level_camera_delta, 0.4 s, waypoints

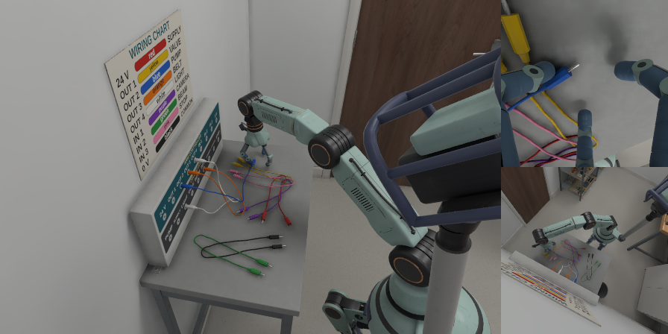R 25 812 1021, 12 99 2, 98 -13 16, 68, tips 0 -42 144, 37 21 144, -36 21 144. Base. Camera 829, -1 64 77, 100 2 0

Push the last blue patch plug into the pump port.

R515501494500500500500t500500501i500500500m500500500 B500500500
